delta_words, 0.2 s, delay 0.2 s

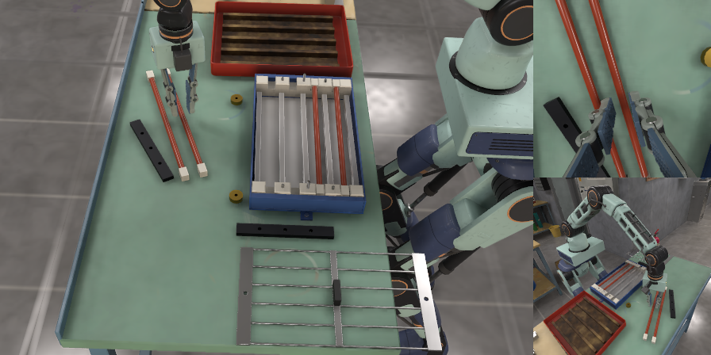R -142 897 989, 0 100 0, 95 0 32, 22. Base. Camera 941, 3 75 66, 100 -4 0

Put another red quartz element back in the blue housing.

R down 25 tipaway 0 B500500500
